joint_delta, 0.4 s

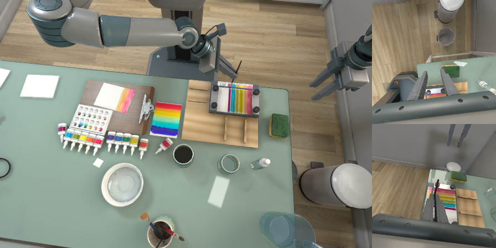R joints 100 4 -100 113 -104 36 28, 434 270 136, 0 70 -71, 100 0 0, 5. L joints 132 77 -122 103 -79 97 -64, 496 544 177, 0 0 -100, 100 4 0, 40. Torso joints 555. Base. Camera 863 145 770, -31 -5 -95, -12 99 -1

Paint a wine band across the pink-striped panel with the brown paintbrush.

R500507500506500500499495 B500500500
